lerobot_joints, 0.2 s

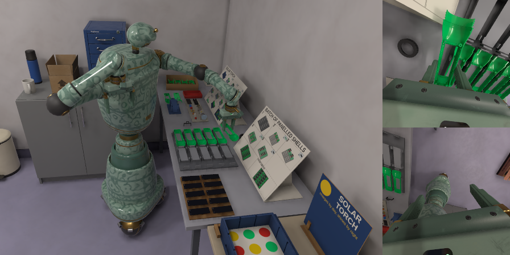R joints 119 93 -63 140 -127 164 -173, 238 -364 317, 1 1 -100, -43 -90 -1, 110. L joints 95 4 -95 42 122 -100 21, 632 84 88, 0 0 -100, -74 -67 0, 41. Torso joints 296. Base. Camera 965 -1279 895, -33 80 -51, 91 41 6
{"right_j1.pos": 118.6, "right_j2.pos": 93.1, "right_j3.pos": -63.3, "right_j4.pos": 139.5, "right_j5.pos": -127.1, "right_j6.pos": 164.1, "right_j7.pos": -172.9, "right_grip.pos": 100, "left_j1.pos": 94.8, "left_j2.pos": 4.4, "left_j3.pos": -95.2, "left_j4.pos": 41.9, "left_j5.pos": 122.4, "left_j6.pos": -100.2, "left_j7.pos": 20.9, "left_grip.pos": 37, "t1.pos": 296.3, "forward.pos": 0.0, "left.pos": 0.0, "turn_left.pos": 0.0}

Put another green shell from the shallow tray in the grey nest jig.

{"right_j1.pos": 118.2, "right_j2.pos": 93.5, "right_j3.pos": -63.6, "right_j4.pos": 139.2, "right_j5.pos": -127.4, "right_j6.pos": 163.8, "right_j7.pos": -173.5, "right_grip.pos": 100, "left_j1.pos": 94.7, "left_j2.pos": 3.5, "left_j3.pos": -95.1, "left_j4.pos": 40.3, "left_j5.pos": 122.4, "left_j6.pos": -100.4, "left_j7.pos": 20.3, "left_grip.pos": 32, "t1.pos": 296.3, "forward.pos": 4.7, "left.pos": -4.8, "turn_left.pos": -0.7}
